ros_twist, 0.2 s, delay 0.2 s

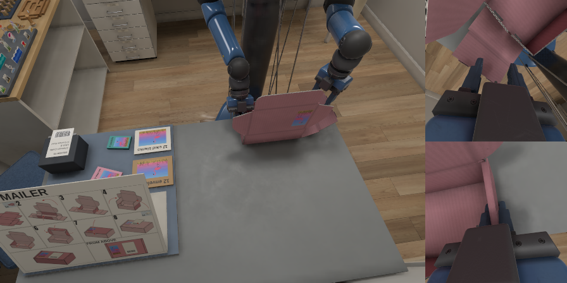R 370 -178 23, 56 -1 -83, -2 -100 0, 13. L 355 110 127, 0 -4 -100, -86 -52 2, 50. Base. Camera 848 -333 761, -50 4 -86, 13 99 -2

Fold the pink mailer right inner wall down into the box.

right_twist: {linear: {x: 0.000, y: 0.000, z: 0.000}, angular: {x: 0.00, y: 0.00, z: 0.00}}
right_gripper: {position: 0.010}
left_twist: {linear: {x: 0.027, y: 0.164, z: -0.020}, angular: {x: -0.01, y: -0.09, z: 1.33}}
left_gripper: {position: 0.050}
cmd_vel: {linear: {x: 0.000, y: 0.000}, angular: {z: 0.00}}
